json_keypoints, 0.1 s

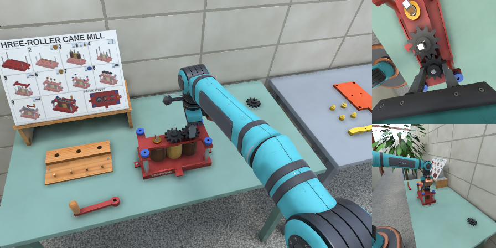R 609 -174 153, 0 0 -100, 86 -51 0, 41. Camera 127 289 869, 51 -47 -72, -65 -76 4
{"arm": {"points": [609.1, -174.1, 272.7, 582.7, -158.7, 152.7, 635.1, -189.8, 152.6]}}

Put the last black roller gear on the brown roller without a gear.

{"arm": {"points": [609.0, -176.3, 296.4, 582.7, -161.0, 176.3, 635.1, -192.1, 176.4]}}
